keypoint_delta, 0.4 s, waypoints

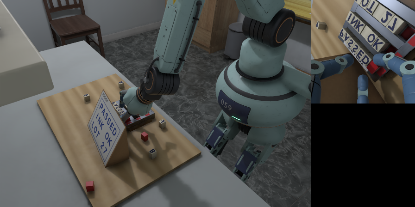R -103 555 652, -47 78 42, 46 62 -63, 35, tips 0 -25 146, 23 13 147, -22 12 147. Base. Camera 1429, 0 62 78, 100 0 0

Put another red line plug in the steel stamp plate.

R533449473518518495493502482t500500500i500500500m500500500 B500500500
